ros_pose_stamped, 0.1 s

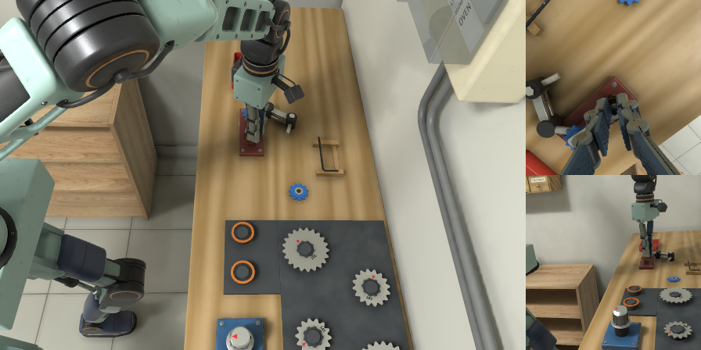R 477 306 69, 0 -1 -100, -46 -89 0, 12. Base. Camera 440 -264 769, 6 55 -84, 100 -2 6
pose: {position: {x: 0.4767, y: 0.3062, z: 0.0688}, orientation: {x: 0.972, y: -0.234, z: 0.002, w: 0.003}}
gripper: {position: 0.0122}
base: {forward: 0.0000, left: 0.0000, turn_left: 0.000}

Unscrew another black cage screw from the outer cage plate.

pose: {position: {x: 0.4767, y: 0.3062, z: 0.0668}, orientation: {x: 0.972, y: -0.235, z: 0.002, w: 0.002}}
gripper: {position: 0.0216}
base: {forward: -0.0001, left: -0.0001, turn_left: 0.000}
